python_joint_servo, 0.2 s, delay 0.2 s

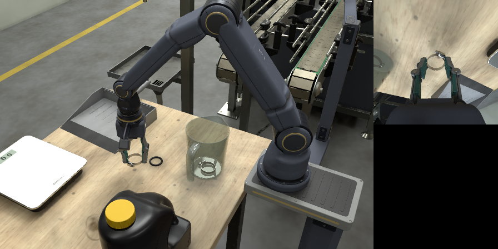R joints -24 29 -10 110 7 42 71, 491 110 71, 0 0 -100, 88 48 0, 41. Camera -18 732 782, 39 -70 -60, -88 -48 0
arm.servo_j([-0.426, 0.498, -0.183, 1.916, 0.129, 0.742, 1.244])
arm.gripper.move(0.041)

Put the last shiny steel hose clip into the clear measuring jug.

arm.servo_j([-0.390, 0.226, -0.190, 2.005, 0.062, 0.942, 1.102])
arm.gripper.move(0.031)
